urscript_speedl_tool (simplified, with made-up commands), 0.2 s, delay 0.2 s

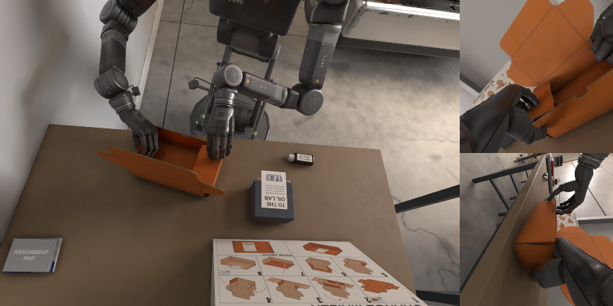R -204 742 331, -12 72 -68, 96 -11 -27, 10, tips 16 39 124, 21 64 124, 4 64 125, -13 62 122, -28 64 109. L 25 698 331, 4 89 -46, 19 44 87, 49, tips 15 -18 124, 21 -79 125, 3 -83 125, -13 -75 121, -28 -75 110. Base. Camera 1570, 9 90 42, 99 -10 0

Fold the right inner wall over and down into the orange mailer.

right: speedl(in_tool([0.000, 0.001, 0.002, 0.00, 0.00, 0.00]), a=5)
right: rq_move(255)
right: set_thumb([0.000, 0.000, 0.000])
right: set_index([0.000, 0.000, 0.000])
right: set_middle([0.000, 0.000, 0.000])
right: set_ring([0.000, 0.000, 0.000])
right: set_little([0.000, 0.000, 0.000])
left: speedl(in_tool([0.018, 0.007, -0.024, -0.06, -0.10, 0.72]), a=5)
left: rq_move(58)
left: set_thumb([0.002, 0.031, 0.000])
left: set_index([0.004, -0.027, 0.000])
left: set_middle([-0.002, -0.027, -0.004])
left: set_ring([0.002, -0.047, -0.005])
left: set_little([0.000, -0.030, -0.007])
set_base([0.000, 0.000, 0.00])
